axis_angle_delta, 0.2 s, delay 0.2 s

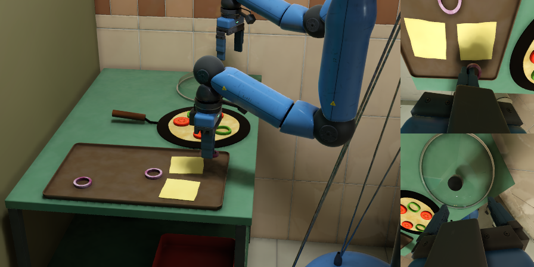R 639 -215 139, 0 0 -100, 0 -100 0, 94. L 378 277 60, 0 0 -100, 36 -93 0, 5. Base. Camera -372 1337 786, 52 -72 -46, -81 -59 0

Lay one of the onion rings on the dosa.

right position: 0.1 0.0 -0.1
left position: 8.0 -5.8 0.9; rotation: -0.77 0.62 0.12 0.2; gripper: 0.7
base: 0.0 0.0 0.0
